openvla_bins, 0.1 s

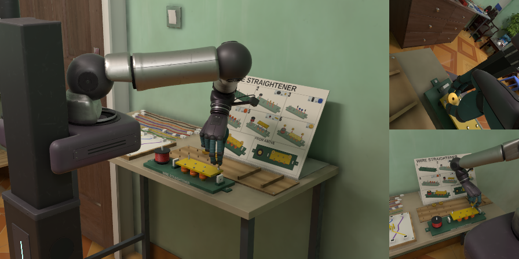R 74 91 1587, -1 96 30, -31 28 -91, 18, tips 15 31 124, 24 63 125, 7 65 125, -10 42 56, -22 42 51. Base. Camera 632, 0 -95 -30

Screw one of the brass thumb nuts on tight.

129 129 128 128 128 128 10 128 128 128 128 128 128 128 128 128 128 128 128 128 128 128 128 128 128
